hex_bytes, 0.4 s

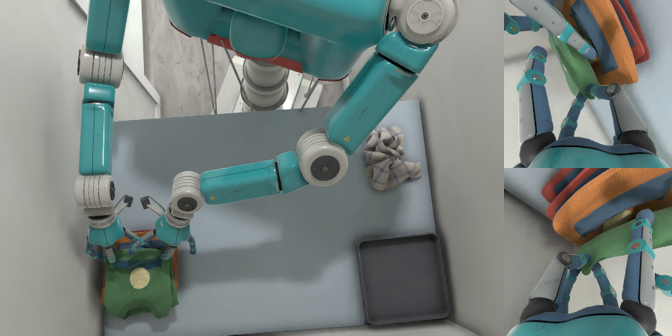R -342 1016 -78, -6 75 -66, 34 -60 -72, 1, tips 0 -3 120, 83 0 119, 0 11 124, -24 0 124. L -216 1014 -72, -37 68 -62, -27 57 78, 1, tips 0 6 121, 75 0 122, 0 -8 125, -75 0 122. Base. Camera 1932, 0 99 13, 100 0 0

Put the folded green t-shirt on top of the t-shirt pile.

8557037E89108547DFFFF8008008008008008008008008008008008007C88FD7EC71C7C978EFFD800800800800800800800800800800800800800800800
